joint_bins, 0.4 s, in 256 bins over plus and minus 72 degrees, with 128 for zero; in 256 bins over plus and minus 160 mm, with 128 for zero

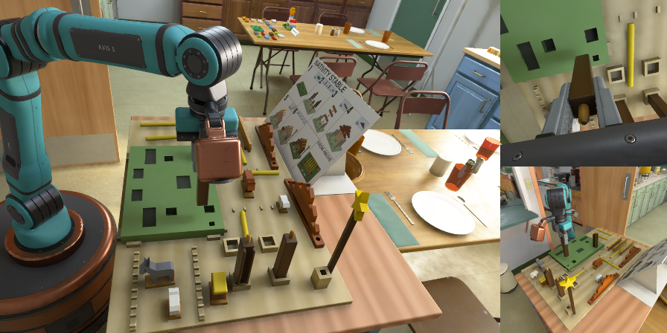R joints 24 9 73 0 98 50, 676 -277 1122, 1 0 -100, 96 26 1, 23. Base. Camera 735 -804 1530, 5 80 -60, 99 4 14

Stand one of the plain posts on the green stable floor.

130 120 144 128 120 126 0 128 128 128
